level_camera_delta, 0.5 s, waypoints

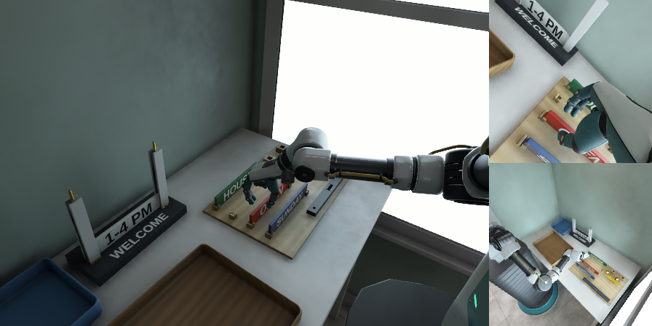R 63 610 680, 0 100 0, -91 0 41, 31, tips 15 23 125, 24 69 125, 6 70 125, -10 40 66, -21 39 59. Base. Camera 698, 2 58 81, 100 -3 0

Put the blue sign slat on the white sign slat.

R499500500500500500501t500500500i500500500r500500500l500500499 B517492406
